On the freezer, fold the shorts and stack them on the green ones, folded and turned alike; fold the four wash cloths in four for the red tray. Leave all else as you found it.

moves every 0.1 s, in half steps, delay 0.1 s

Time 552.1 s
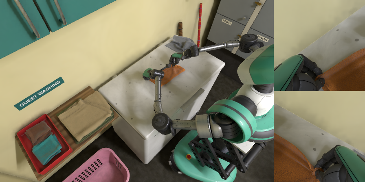C556 R561758487480597488432495574002t516542622i522561626m503559626r488555622l473558609e672698474 L516759457508599512558505419000t518458623i522440626m504445625r487444622l472443609e526715346

R503498503t500488502i500500499m502503499r500504500 L500498500t498508501i500500499m500496500r500497500l501496500
R500498503t500489501i500506500m501507500r500507500l500508500 L500498500t500506500i500494500m500495500r500494500l501494500
Rt500498500i500504501m500503501r500503500l500505500 Lt500500499i500497500m500499500r500497500l500497500
R500498503t500498500i500507501m499506501r500506500l500507500 L500498500t501503499i500494500m500496500r500495500l500494500
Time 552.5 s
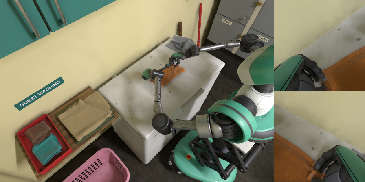C556 R562758488480597488433495574021t515527625i521562625m505563625r487563622l473565609e672698474 L516759457508599512558505419017t515470625i521439625m504438625r487438622l473436609e526715346

R500498503t500500499i500503500m499503500r500503500l500503500 L499498502t500501500i500498500m500498500r500498500l500497500
R500496503t500496500i500506500m500506500r500506500l500506500 Lt500505500i500495500m500495500r500495500l500495500
R499494504t500499500i500501500m500501500r500502500l500501500 L499496502m500497500r500497500l500497500
R498484509501500498500t500495500i500505500m500505500r500505500l500505500 L496484502t500505500i500495500m500495500r500495500l500496500
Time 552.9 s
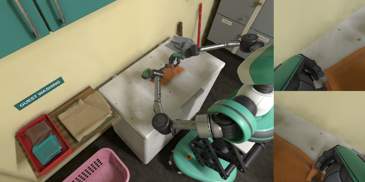C556 R562758489480597488433495574028t515525624i521568625m504569625r487569622l473571609e672698474 L515758457508599512558505419024t515473624i521434625m504434625r487433622l472431609e526715346

R498472512501496498500t500498500i500502500m500502500r500502500l500502500 L492472501500502500500t500503500i500497500m500497500r500498500
R500464513501494498500t500495500i500505500m500505500r500505500l500505500 L487464500500506500500t500504500i500496500m500496500r500496500l500496500
R501462514501492498500t500498500i500502500m500502500r500502500l500502500 L484460497500506500500
R502468510503490497500t500496500i500503500m500503500r500503500l500503500e505476504 L484462494500506500500t500503500i500497500m500497500r500497500l500497500
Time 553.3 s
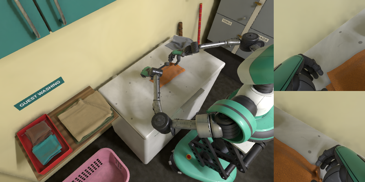C556 R562752491482598489430495572036t515521624i521572625m504573625r487573622l473575609e673695474 L513752458508599512556505417033t515477624i521429625m504429625r487429622l472427609e525712346

R505476504504488498500t500498500 L485468490500508500500t500503500r500498500l500498500
R506482502504488498500t500498500i499502500m500502500r500502500l500502500 L485472487500510500500m500498500r500498500l500498500
R506484502504488498500t500498500i499502500m500502500r500502500l500502500 L484472484502510501500t500502500i499498500m500498500r500498500l500498500
R507484504504486498500i500502500 L484472482502512501500
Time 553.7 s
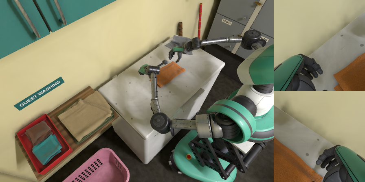C556 R563747493484598490424495565041t515519624i521575625m504575625r487575622l473577609e674692475 L510746455509599511551505414038t514480624i521427625m504426625r487426622l472424609e523710344

R509484502504484498500t500498500i500502500m500502500r500502500l500502500 L483472480499512502500t501502500i500498500m500498500r500498500l500498500e491480482
R509484502504482498500m500501500 L482474477499514502500
R509486502504482498500t500498500i500501500m500501500 L482476475500516500500t500502500i500498500m500498500r500498500l500498500
R509490502504480498500t500499500i500501500r500501500 L480478470500518500500
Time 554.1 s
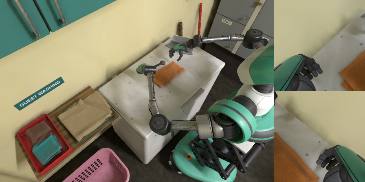C556 R565744493487599492417493555045t515517624i521577625m504577625r487577622l472579610e676690475 L506740451509599510542506409042t515482624i521425625m504424625r487424622l472422609e522706339

R509488502506478500500t500499500i500501500m500501500r500501500l500501500 L480476468499518502500t500502500i500498500m500498500r500498500l500498500
R512488502507478498500t500499500i500501500 L480476465500520503500
R513490500507476498500i500501500m500501500r500501500l500502500 L481478463500522503500t500502500i500498500m500498500r500498500l500498500
R513492500507474498500t500499500i500501500m500501500r500501500 L479480459499522502500
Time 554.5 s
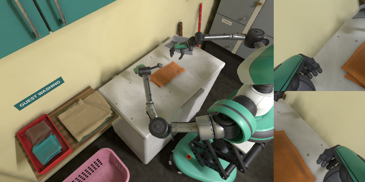C556 R567742494489599494409492541047t515516624i521578625m504578625r487578622l472580610e678690475 L502735444509599509528506404046t515484624i521423625m504422625r487422622l472420609e520704334

R513492500508474499500t500498500i500502500m500502500r500502500 L478482458499522502500t500502500i500498500m500498500r500498500l500498500
R513492500508472499500 L478484455499524502500
R514494499508470499500l500501500 L477486449499526502500t500503500i500498500m500498500r500498500l500498500
R515496497508470499500i500501500r500501500 L476486448500528503500
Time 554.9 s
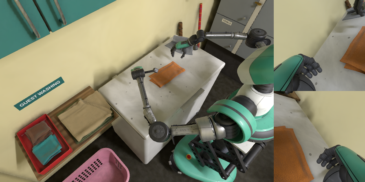C556 R569740494490600498403491524050t515514624i521579625m504580625r487580622l472581610e680690475 L498732435509599507513506401050t515485624i521421625m504420625r487420622l472418609e520703330

R518496497508468499500t500499500i500501500m500501500r500501500l500502500 L477488447500530503500i500498500m500498500r500498500l500498500
R518496497510466498500 L475490443499530502500t500501500
R515498497510468498500 L477492444499528502500
R510498498506480500500 L486496464499518502500
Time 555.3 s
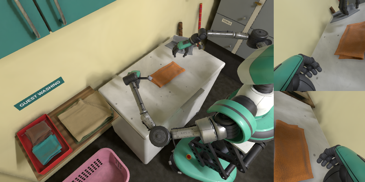C556 R573739494491600504400491497052t515513624i521580625m504581625r487581622l472584610e682691475 L492729422508600505489506401054t515488624i521419625m504418625r487418622l472416609e520701323

L496498486
hold
hold
R490506502501488498500i500499500m500499500l500499500 L523512538500514506500t500499500i500501500m500501500r500501500l500501500e498502527
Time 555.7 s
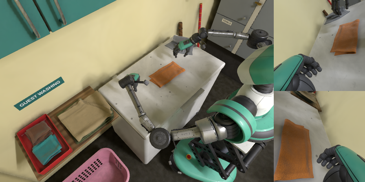C556 R574739494491599505401491491052t515513624i521580625m504581625r487581622l472584610e683691474 L491729419508600504484505401054t515488624i521419625m504418625r487418622l472416609e520701323

R481512505503478497500t500501500i500499500r500498500e463500503 L546526573502526510500t500498500i500502500m500503500r500502500l500502500
R475518508503474497500t501507500i500497500m500498500l500498500e457504501 L553532589503530513500t501493500i500503500m500502500
R477516509504474498500t500502500i500498500m500498500r500498500l500499500 L551532585504530511500t500498500m500502500r500502500
R481518505504474498500t501506500i500496500m500498500l500498500 L551528579504530511500t500495500i500503500m500502500r500502500l500502500
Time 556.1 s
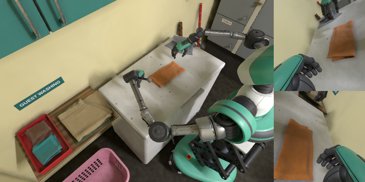C556 R570742495492600505403494476047t515517624i521578625m504579625r487579622l472582610e675693475 L500734433501600505466505406048t515484624i521421625m504420625r487420622l472418609e521704336

R482514503504476498500t501512498i500493499m500495499r500498500l500497500 L549528572504528511500t501488498i500507499m500505499r500503500l500503500
R482514503504478498500t500502500i500499500m500499500 L546526567504524511500t500499500i500501500m500501500
R482516506504480498500t499497500i500501500m500499500r500498500l500499500 L543528564504522508500t500493499i500504500m500503500r500502500l500502500
R484518507504480498500l500499500 L538526561504522508500t499506501i500498501m500500501
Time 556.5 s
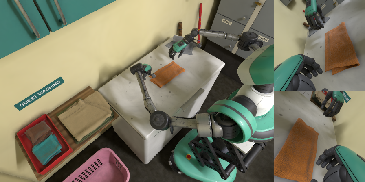C556 R566746496492599507409496459037t516523624i521574625m504576625r487577622l472579610e666695474 L510741449495600507448503415039t516478623i521425625m504423625r487422622l472420609e524706351

R486518504504482498500t500498500i500499500m500498500r500498500l500498500 L535526555504520508500t500503501i500500501m500502500r500502500l501502500
R487516503504486498500 L531526547502518507500
R489516501501488498500t500501500i500498500m500498500r500497500 L528526542502514507500t500500501i500502500m500502500r500503500l500502500
R490516499501490498500t500504500r500498500l500498500 L523524535503512505500t500495499i500503499l500502500
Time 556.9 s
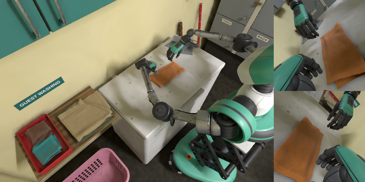C556 R563749497493599509414498449041t515519624i521575625m504575625r487576622l472578610e661696473 L516746460492599509437502423041t515481624i521425626m504425625r487424622l473422609e528707360

R490518499503492500500t501513498i500495499m500497499r500498500l500497500 L518524528502510504500t500498500i500503500m500502500r500502500l500501500
R493518502502494501500t500502500i500499500m500499500 L512524520500506503500t500494499i500503500l500502500
R496518499500496500500t501511498i500493499m500496499 L510524513t501489498i500506499m500503499r500501500
R498518499t499494501i500501501m500500501 L506524508502502501500t500501500i500499500m500501500
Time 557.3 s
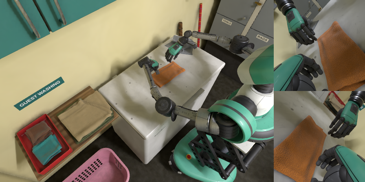C556 R561754497492599509418499443031t516526624i521572625m504572625r487573622l472575610e655699471 L520752466489599511431500428033t515476624i521429625m504427625r487427622l472424609e532708368

R497518497 L503522505i500498500
R498518499 L502522504
R498518499 L503522503
R498520499 L503522503
